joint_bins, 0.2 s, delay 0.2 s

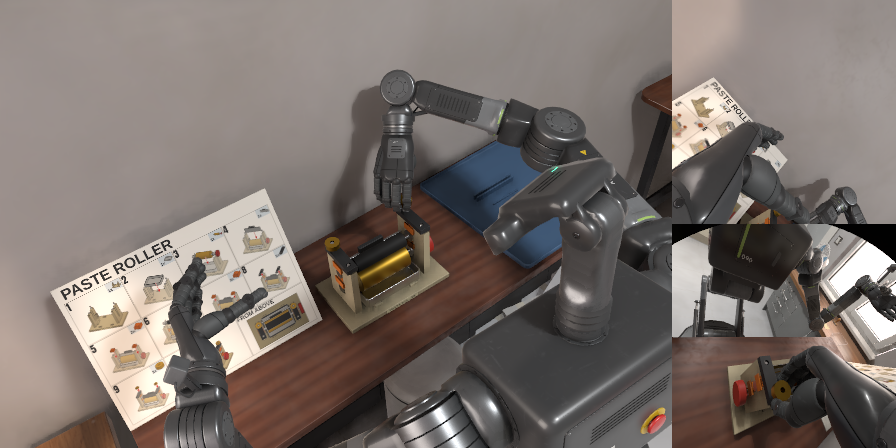R joints 106 14 -84 53 131 -106 -89, 510 -53 174, 0 0 -100, -75 66 0, 21, tips 15 28 124, 21 66 125, 4 63 125, -13 60 122, -27 62 109. L joints 37 37 54 129 86 -92 86, 355 366 361, 47 -88 7, -88 -47 -3, 96, tips 15 12 123, 21 -106 124, 4 -106 125, -13 -107 122, -28 -104 102. Torso joints 228. Base. Camera -253 456 1002, 66 -30 -69, -51 -85 -11

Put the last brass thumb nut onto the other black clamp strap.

127 128 128 129 128 129 128 19 128 128 128 128 128 128 128 128 128 128 128 128 128 128 128 128 128 128 128 128 128 128 255 128 128 128 128 128 128 128 128 128 128 128 128 128 128 128 128 128 128 128
